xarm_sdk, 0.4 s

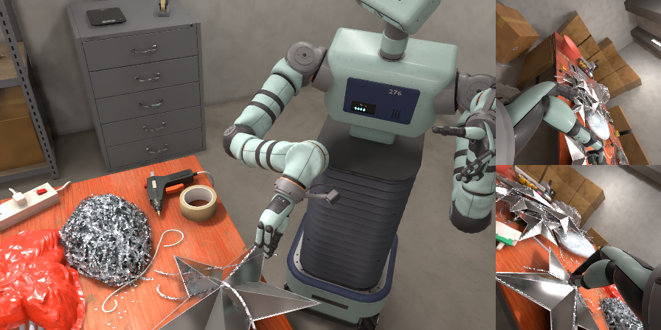R 690 -125 166, 33 1 -94, 87 -39 30, 0, tips 12 35 105, 14 43 105, 5 37 58. L 517 150 379, 61 -79 4, -75 -57 32, 81, tips 13 10 103, 18 -89 104, 3 -89 105. Camera 1227 24 825, -74 -27 -62, -36 93 2
right.set_servo_cartesian([689.7, -125.3, 166.1, 162.3, -7.8, 68.6])
right.set_gripper_position(0)
right.move_thumb(12.3, 35.3, 105.1)
right.move_index(13.9, 43.3, 105.5)
right.move_middle(5.3, 37.0, 57.7)
left.set_servo_cartesian([517.2, 149.6, 379.3, 83.5, -71.1, 44.1])
left.set_gripper_position(850)
left.move_thumb(12.7, 10.3, 103.3)
left.move_index(17.8, -89.0, 104.3)
left.move_middle(3.4, -89.5, 105.3)

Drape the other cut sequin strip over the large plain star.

right.set_servo_cartesian([720.9, -85.5, 114.2, 159.9, -11.4, 65.4])
right.move_thumb(13.2, 41.7, 103.1)
right.move_index(14.3, 38.0, 103.7)
right.move_middle(5.3, 37.0, 58.4)
left.set_servo_cartesian([517.2, 149.7, 379.3, 83.6, -71.1, 43.9])
